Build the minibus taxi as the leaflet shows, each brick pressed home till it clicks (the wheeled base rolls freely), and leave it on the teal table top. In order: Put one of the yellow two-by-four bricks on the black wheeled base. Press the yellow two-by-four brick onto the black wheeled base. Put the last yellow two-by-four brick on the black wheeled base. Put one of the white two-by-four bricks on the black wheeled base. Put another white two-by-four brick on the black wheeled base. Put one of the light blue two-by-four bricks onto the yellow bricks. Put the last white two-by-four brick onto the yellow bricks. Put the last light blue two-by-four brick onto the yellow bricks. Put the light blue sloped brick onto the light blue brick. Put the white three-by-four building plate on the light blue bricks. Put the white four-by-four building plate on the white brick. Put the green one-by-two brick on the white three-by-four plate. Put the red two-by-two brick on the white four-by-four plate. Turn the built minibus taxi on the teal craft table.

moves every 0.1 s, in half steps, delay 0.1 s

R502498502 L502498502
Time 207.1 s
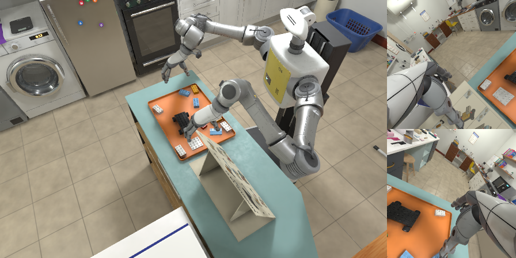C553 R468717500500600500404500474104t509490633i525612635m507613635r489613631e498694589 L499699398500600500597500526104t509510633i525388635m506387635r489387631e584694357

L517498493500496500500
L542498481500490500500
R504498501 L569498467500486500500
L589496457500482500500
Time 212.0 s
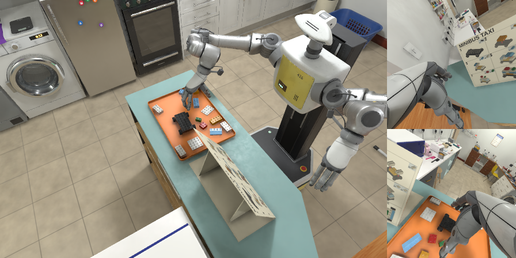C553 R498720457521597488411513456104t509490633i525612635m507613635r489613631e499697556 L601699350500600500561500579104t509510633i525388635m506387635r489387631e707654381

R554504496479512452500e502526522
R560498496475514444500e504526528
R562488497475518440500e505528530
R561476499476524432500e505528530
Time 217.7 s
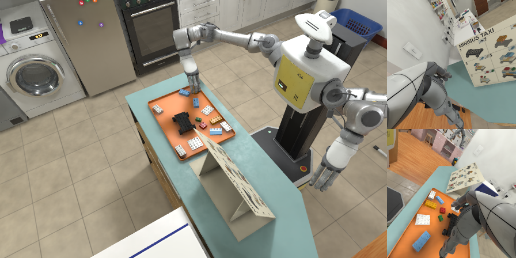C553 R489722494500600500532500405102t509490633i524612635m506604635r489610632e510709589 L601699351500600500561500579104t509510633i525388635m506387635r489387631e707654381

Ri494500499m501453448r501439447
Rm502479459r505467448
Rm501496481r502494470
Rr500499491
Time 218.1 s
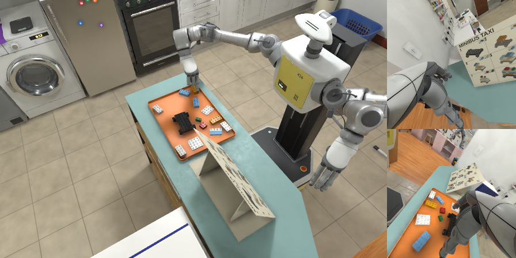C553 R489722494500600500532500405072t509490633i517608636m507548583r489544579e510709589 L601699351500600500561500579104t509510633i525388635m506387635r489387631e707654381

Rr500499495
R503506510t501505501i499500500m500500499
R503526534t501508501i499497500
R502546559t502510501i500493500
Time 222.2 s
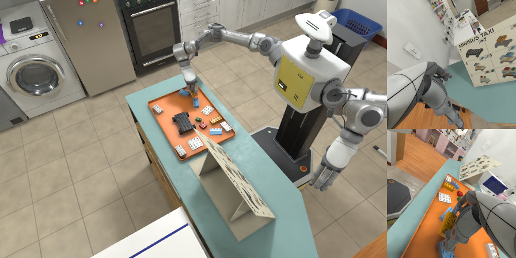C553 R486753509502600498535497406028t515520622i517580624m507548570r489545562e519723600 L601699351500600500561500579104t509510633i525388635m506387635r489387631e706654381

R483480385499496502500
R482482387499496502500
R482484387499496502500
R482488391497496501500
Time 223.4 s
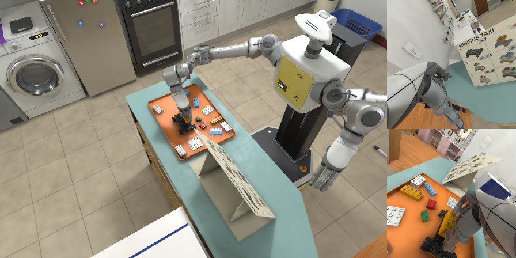C553 R478752465501600498540497408029t515520622i517580624m507548569r489545562e503728561 L601699351500600500561500579104t509510633i525388635m506387635r489387631e707654381

R500508504497504501500
R500514506497508501500
R500514504
R501510503
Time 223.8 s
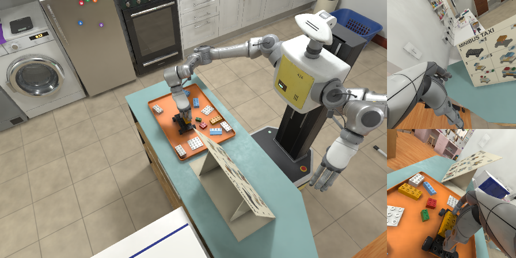C553 R478755465501600497537497407029t515520622i517580624m507548569r489545562e504730563 L601699351500600500561500579104t509510633i525388635m506387635r489387631e707654381

R500506500
R497506501
R499520502
R503536503
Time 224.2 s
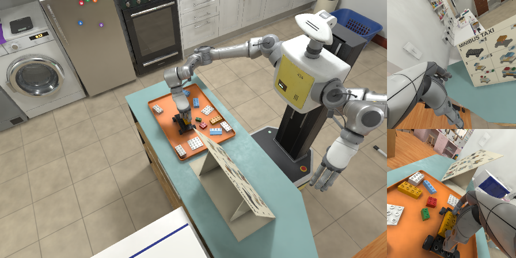C553 R478756465501600496537496407029t515520621i517581623m507548569r489545562e504731563 L601699351500600500561500579104t509510633i525388635m506387635r489387631e707654381

R503534503
R501526503
R501514503
R500500504
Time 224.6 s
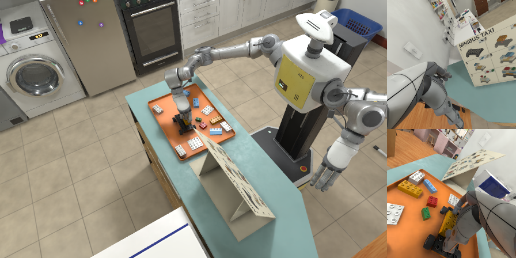C553 R478757465500600496537497407029t515520620i517581623m507548569r489545562e504731563 L601699350500600500561500579104t509510633i525388635m506387635r489387631e706654381

R500498504
R501498503
hold
hold
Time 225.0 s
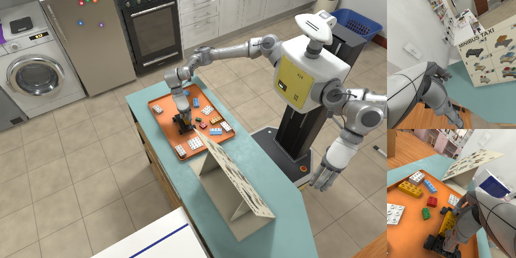C553 R478757465501600497537497407028t515520622i517581624m507548569r489545562e504731563 L601699350500600500561500579104t509510633i525388635m506387635r489387631e707654381

Rt500504500i500496499
R501498503t500501500i500499500
Rt500499500i500501500
hold
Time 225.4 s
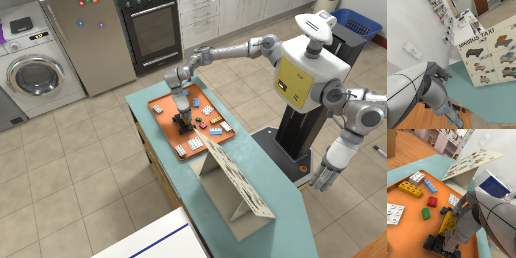C553 R478757465501600497537497407029t515520622i517581624m507548569r489545562e504731563 L601699350500600500561500579104t509510633i525388635m506387635r489387631e707654381

R502496501t500498501i500502500
R502492501t500498502
R500480500500496500500t499496504i500504503m500499502r500499502
R501470498502494501500i500504504m500499506r500499505
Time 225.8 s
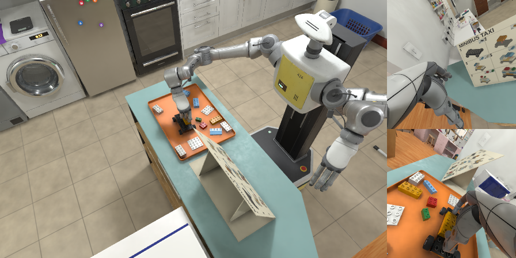C553 R478755465501600497538497408033t514517624i517584625m507548570r489545563e504730562 L601699351500600500561500579104t509510633i525388635m506387635r489387631e707654381

R503478499m500500507r500499506
R502490501500498500500t500499501m500500507r500499506
Rm500500505
Rr500500503
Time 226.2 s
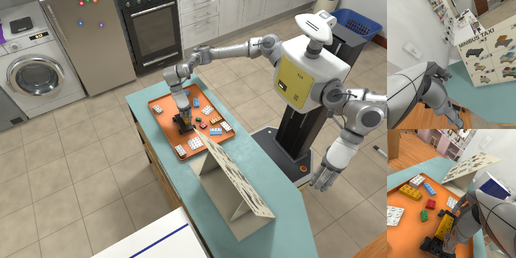C553 R478752465501600497540497408036t513515626i517587628m507547579r489543570e503728561 L601699350500600500561500579104t509510633i525388635m506387635r489387631e707654381

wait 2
Rt501503496i500497496
Rt501505496i500495496
R501500503i500495497
R501504503i500495499
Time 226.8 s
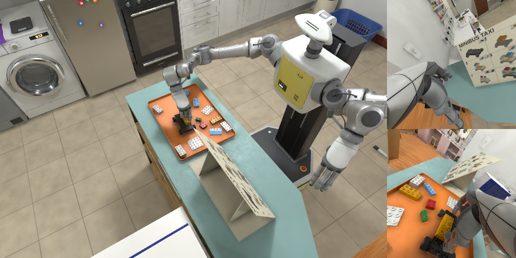C553 R478752465501600497540497408030t514519623i517583624m507547580r489544571e503728561 L601699350500600500561500579104t509510633i525388635m506387635r489387631e707654381

R502508501
R502510501t500501500i500497500
Rt500502500
R501502503t500503500
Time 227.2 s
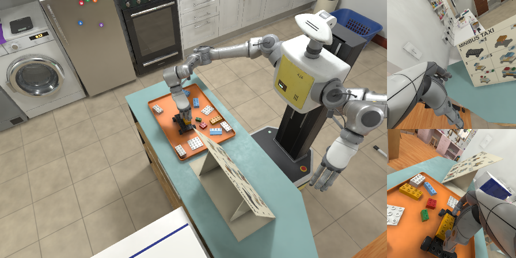C553 R478754465501600497540497408027t515520622i517578624m507547580r489544571e503729561 L601699350500600500561500579104t509510633i525388635m506387635r489387631e707654381

Rt500503500
Rt500500499i500499500
R502502501t500501500i500500499
R502522501t500501500
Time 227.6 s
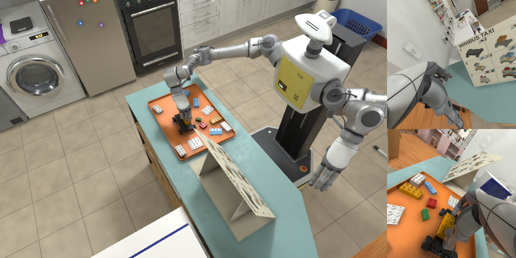C553 R478754465501600497540497408024t515522622i517577624m507547580r489544571e504730561 L601699350500600500561500579104t509510633i525388635m506387635r489387631e707654381

R501542503i500501500
R501536503
R500530504
R500516504t500502502i500498501m500500499r500500499
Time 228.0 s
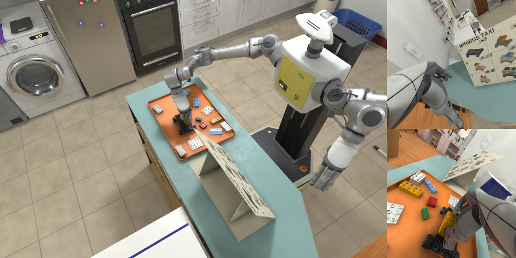C553 R478756464500600496540497408022t516524620i517578622m507547580r489544571e504731561 L602699351500600500561500579104t509510633i525388635m506387635r489387631e706654381

R500502506t500504502i500496501m500500496r500500497
R500500504t500503501
Rt500503501i501496500m500500497r500500497
R503500503t499495502i500503501m500500504r500500502
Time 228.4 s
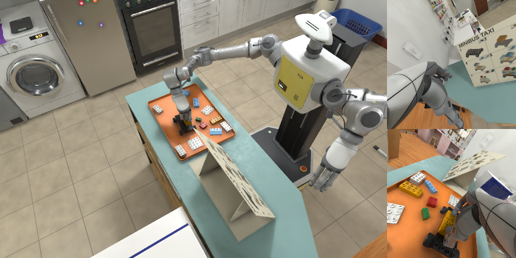C553 R478756464501600498540497408016t516528620i517575623m507547576r489544569e504731561 L601699350500600500561500579104t509510633i525388635m506387635r489387631e707654381

Rt499493502
hold
Rt499494502r500500501
hold
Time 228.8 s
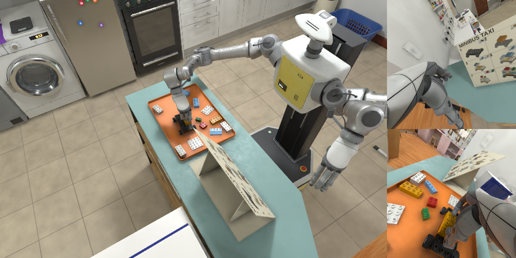C553 R478756464501600497540497408022t515524622i517577623m507547580r489544571e504730561 L601699351500600500561500579104t509510633i525388635m506387635r489387631e707654381

Ri499501500
Ri499500500
hold
hold
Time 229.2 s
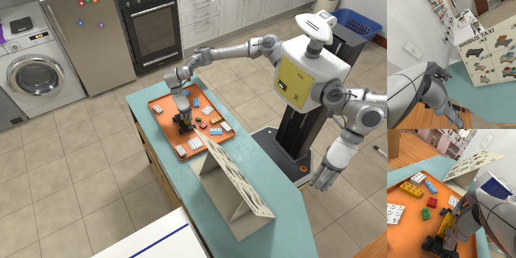C553 R478756464501600498540498408024t515523622i517578623m507547580r489544571e504730561 L601699350500600500561500579104t509510633i525388635m506387635r489387631e707654381

hold
R497498501
R493494501t500499502
R489494500t500500501
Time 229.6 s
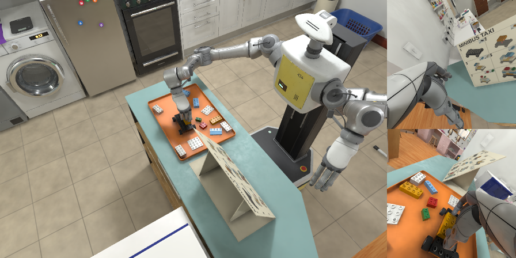C553 R478755464501600498540498408025t515521623i517578624m507547580r489544571e504730561 L601699350500600500561500579104t509510633i525388635m506387635r489387631e707654381

R490496498
R494504500t500501500
R497512501t500501499
R499526502t500501499
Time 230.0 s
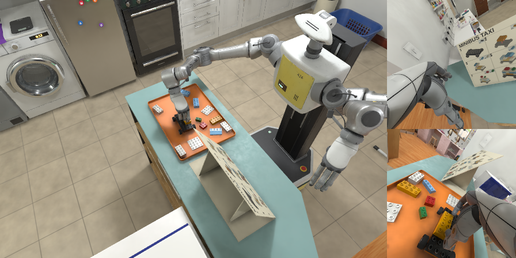C553 R476755464501600497540497408023t515523623i517578624m507547580r489544571e503730560 L601699350500600500561500579104t509510633i525388635m506387635r489387631e707654381

R501538503e504514502
R503538503
R502532505
R502514505
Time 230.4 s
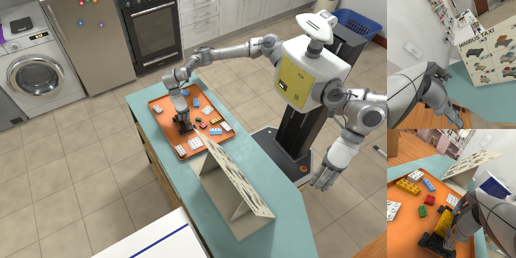C553 R476757463500600497540497408023t516524620i517578622m507547580r489544571e503730559 L602699351500600500561500579104t509510633i525388635m506387635r489387631e706654381

R502498505i500499503
R502496505t500500503
Rt500499503
hold
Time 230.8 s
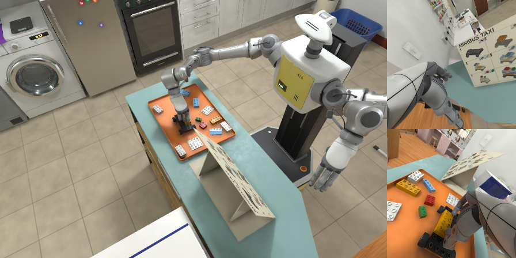C553 R475756464501600497540497408022t515524622i517577624m507547580r489544571e503729560 L601699350500600500561500579104t509510633i525388635m506387635r489387631e707654381

hold
Ri500500499
R501502503
hold
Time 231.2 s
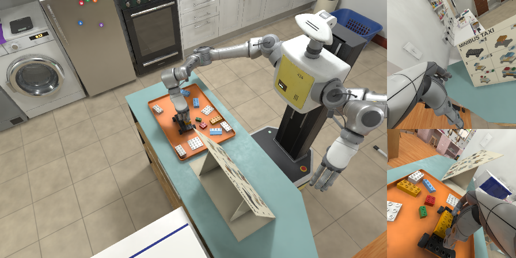C553 R476756464501600498540497408022t515524623i517577624m507547580r489544571e503729560 L601699350500600500561500579104t509510633i525388635m506387635r489387631e707654381

Rt500499500
hold
R514494503500486500500t499496500i499503500
R531482504500468500500t498491501i499507501
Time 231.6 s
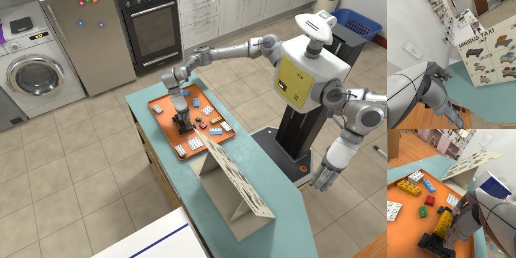C553 R476756464501600498541498409023t515524623i517577624m507547580r489544571e503729559 L601699350500600500561500579104t509510633i525388635m506387635r489387631e707654381

R543480505500454500500t499493501
R547486506500446500500i500504501
R550492505500444500500t500500501
R550496505502444501500t500501500
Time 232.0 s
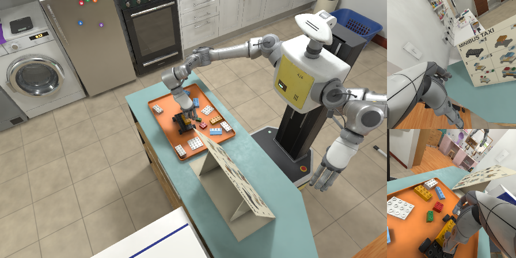C553 R485752465501600498570498428033t514516624i516584625m507547580r489544571e502727555 L601699350500600500561500579104t509510633i525388635m506387635r489387631e707654381

R548496505503444499500
R550496505503444499500e493484465
R549498507501444498500e491466475
R549498507501444498500e489452478
